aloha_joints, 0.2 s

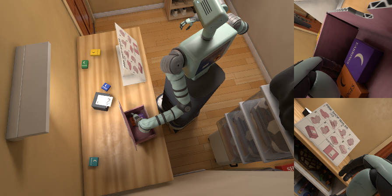R joints -6 53 -7 127 99 -61 -21, 328 -207 171, 17 31 -94, 46 82 35, 39, tips 13 14 104, 18 65 105, 3 65 105. L joints -41 1 66 100 103 -83 -81, -21 558 18, 12 36 -93, -97 24 -3, 71, tips 13 0 105, 18 -84 106, 3 -83 105. Torso joints 389. Base. Camera -366 658 1300, 32 -21 -93, -60 -80 -2
[-0.713, 0.013, 1.149, 1.752, 1.801, -1.453, -1.412, 0.88, 0.013, 0.000, 0.105, 0.018, -0.084, 0.106, 0.003, -0.083, 0.105, -0.101, 0.919, -0.128, 2.224, 1.733, -1.056, -0.360, 0.49, 0.013, 0.014, 0.104, 0.018, 0.065, 0.105, 0.003, 0.065, 0.105, 0.389, 0.000, 0.000, 0.000]

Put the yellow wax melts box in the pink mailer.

[-0.713, 0.014, 1.149, 1.752, 1.801, -1.453, -1.411, 0.96, 0.013, 0.005, 0.105, 0.018, -0.086, 0.105, 0.003, -0.085, 0.105, -0.101, 0.919, -0.129, 2.224, 1.732, -1.057, -0.360, 0.49, 0.013, 0.014, 0.104, 0.018, 0.065, 0.105, 0.003, 0.065, 0.105, 0.389, 0.000, 0.000, 0.000]
